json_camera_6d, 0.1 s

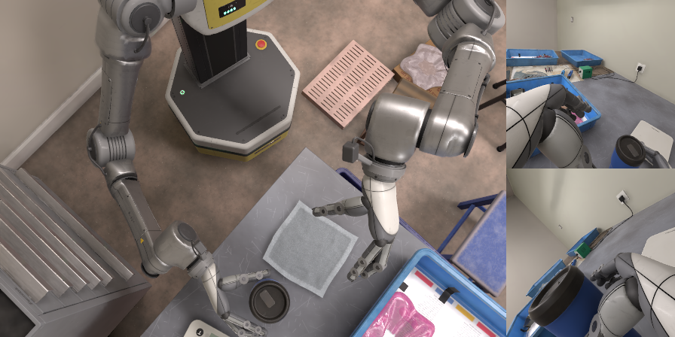R 23 295 859, 97 15 18, -11 97 -21, 104, tips 9 -10 133, 25 112 135, 7 113 135, -11 113 131. L 144 128 678, -56 51 66, -52 -83 20, 104, tips 9 10 133, 25 -112 135, 7 -113 135, -11 -113 131. Camera 1017, 0 -21 -98
{"right": {"position": [0.023, 0.295, 0.859], "rotation": [0.209, -0.179, -0.961, -0.109, 0.973, -0.205], "gripper": 0.104, "thumb": [0.009, -0.010, 0.133], "index": [0.025, 0.112, 0.135], "middle": [0.007, 0.113, 0.135], "ring": [-0.011, 0.113, 0.131]}, "left": {"position": [0.144, 0.128, 0.678], "rotation": [-0.645, 0.233, -0.728, -0.524, -0.828, 0.199], "gripper": 0.104, "thumb": [0.009, 0.010, 0.133], "index": [0.025, -0.112, 0.135], "middle": [0.007, -0.113, 0.135], "ring": [-0.011, -0.113, 0.131]}}

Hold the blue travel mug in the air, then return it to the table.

{"right": {"position": [0.034, 0.296, 0.862], "rotation": [0.211, -0.179, -0.961, -0.111, 0.972, -0.205], "gripper": 0.095, "thumb": [0.010, -0.003, 0.134], "index": [0.025, 0.105, 0.135], "middle": [0.007, 0.106, 0.135], "ring": [-0.011, 0.106, 0.131]}, "left": {"position": [0.144, 0.128, 0.678], "rotation": [-0.645, 0.233, -0.728, -0.524, -0.828, 0.199], "gripper": 0.104, "thumb": [0.009, 0.010, 0.133], "index": [0.025, -0.112, 0.135], "middle": [0.007, -0.113, 0.135], "ring": [-0.011, -0.113, 0.131]}}
